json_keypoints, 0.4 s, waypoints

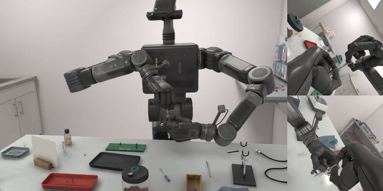R 449 -33 209, 10 10 -99, 82 56 14, 0, tips 17 36 106, 19 54 108, 6 45 63, -10 43 56, -22 42 51. L 436 -40 176, -65 -73 21, -75 67 2, 0, tips 18 -36 106, 19 -55 108, 7 -45 62, -11 -43 55, -23 -42 51. Base. Camera 1377 -72 502, -97 -5 -24, -4 100 -4
{"right": {"points": [437.3, -45.7, 327.7, 440.9, -38.9, 207.5, 457.3, -27.7, 210.3], "thumb": [17.0, 36.1, 105.5], "index": [19.0, 53.6, 108.1], "middle": [6.4, 44.8, 62.9], "ring": [-10.5, 43.1, 56.4], "little": [-21.7, 41.5, 51.5]}, "left": {"points": [514.1, 47.7, 150.8, 428.9, -33.4, 176.7, 443.8, -46.7, 176.2], "thumb": [18.4, -35.8, 105.9], "index": [18.7, -55.3, 107.6], "middle": [6.6, -45.4, 62.4], "ring": [-10.6, -43.3, 55.3], "little": [-22.5, -42.4, 50.9]}, "base": [0.0, 0.0, 0.000]}

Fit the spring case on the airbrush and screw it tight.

{"right": {"points": [437.7, -45.8, 327.0, 440.6, -39.1, 206.8, 457.0, -27.9, 209.5], "thumb": [18.3, 39.5, 104.7], "index": [19.8, 49.1, 105.7], "middle": [6.3, 44.8, 62.8], "ring": [-9.7, 42.6, 56.8], "little": [-21.3, 41.5, 51.5]}, "left": {"points": [514.3, 47.1, 150.5, 429.2, -34.0, 176.3, 444.1, -47.4, 175.9], "thumb": [20.3, -54.7, 94.9], "index": [23.9, -34.9, 89.8], "middle": [6.6, -45.4, 61.9], "ring": [-10.1, -43.5, 55.7], "little": [-21.6, -42.1, 50.2]}, "base": [0.0, 0.0, 0.001]}
